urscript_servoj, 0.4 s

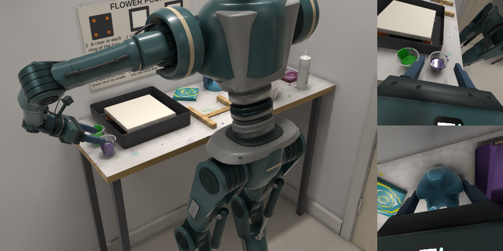R joints 70 46 -97 79 76 -62 37, 519 -300 25, 10 -1 -100, 0 -100 1, 102. L joints 57 83 -98 87 -28 68 -126, 312 356 88, -6 -84 -54, -100 7 0, 72. Torso joints 460. Base. Camera -763 720 758, 71 -48 -51, -57 -82 -3
servoj([1.2206, 0.8088, -1.6907, 1.3713, 1.3250, -1.0881, 0.6473]) # right
rq_move(19) # right
servoj([0.9897, 1.4406, -1.7116, 1.5216, -0.4855, 1.1782, -2.1972]) # left
rq_move(87) # left
set_torso([0.460])
set_base([0.000, 0.000, 0.0000])

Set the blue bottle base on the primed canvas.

servoj([1.2392, 0.8242, -1.6829, 1.3993, 1.3287, -1.1130, 0.6535]) # right
rq_move(26) # right
servoj([0.9894, 1.4412, -1.7117, 1.5220, -0.4853, 1.1780, -2.1980]) # left
